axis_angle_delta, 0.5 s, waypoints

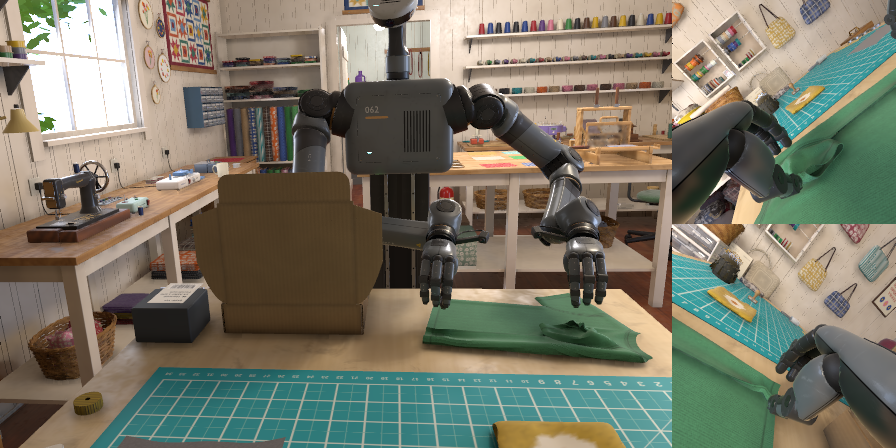R 534 86 66, 45 -8 -89, 87 -16 46, 28, tips 17 24 123, 26 69 124, 6 69 124, -15 69 121. L 518 345 66, 46 -9 -88, -87 15 -47, 37, tips 17 -20 124, 26 -73 125, 6 -74 124, -15 -73 121. Base. Camera 1509 7 470, -96 -13 -24, -12 99 -4

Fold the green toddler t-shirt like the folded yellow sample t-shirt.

right position: -10.8 2.2 0.4; rotation: 0.19 0.98 0.00 18.7; gripper: 2.7; thumb: 0.0 0.1 0.0; index: 0.0 -0.1 0.0; middle: 0.0 -0.1 0.0; ring: 0.0 -0.1 0.0
left position: -11.7 2.3 0.1; rotation: 0.19 0.98 0.01 19.4; gripper: 3.7; thumb: 0.0 0.0 0.0; index: 0.0 0.0 0.0; middle: 0.0 -0.1 0.0; ring: 0.0 0.0 -0.1
base: 0.0 0.0 0.0
